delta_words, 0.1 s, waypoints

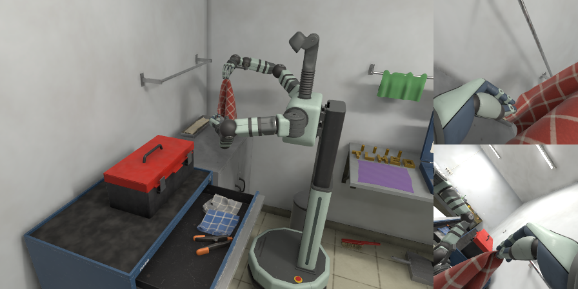R 70 405 1736, -22 76 -61, -27 -65 -72, 0, tips 9 33 106, 17 40 105, 3 42 106, -11 38 102. L 15 630 1703, 29 -20 93, 95 -1 -30, 0, tips 12 -32 105, 18 -42 106, 3 -40 106, -11 -38 102. Base. Camera 1734, 1 44 90, 100 -2 0

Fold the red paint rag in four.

R right 0 tipaway 0t506529488i500487494m501492495r500500500 L near 1t502483494i499509496m501506497r500499500 B500500499
